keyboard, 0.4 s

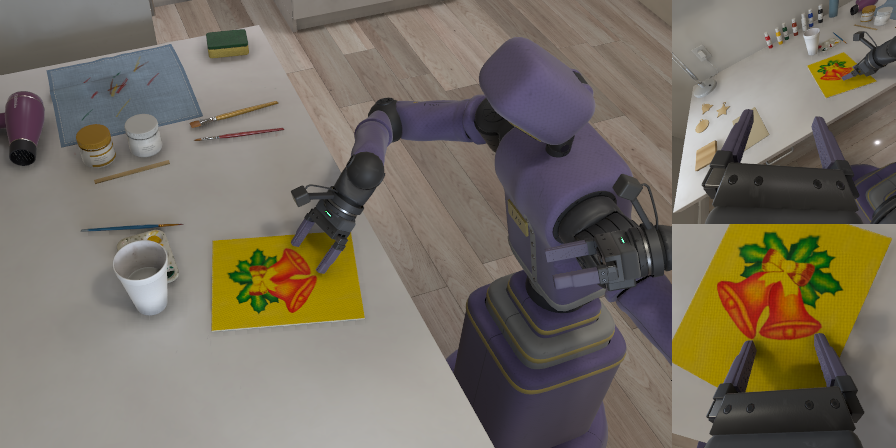R -44 1012 900, -54 75 -39, -59 0 80, 68. L 290 755 647, -96 29 0, 12 39 91, 68. Camera 1030, 0 72 69, 100 0 0

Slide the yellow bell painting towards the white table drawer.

R> d15 s56 q5 j1 L> s1
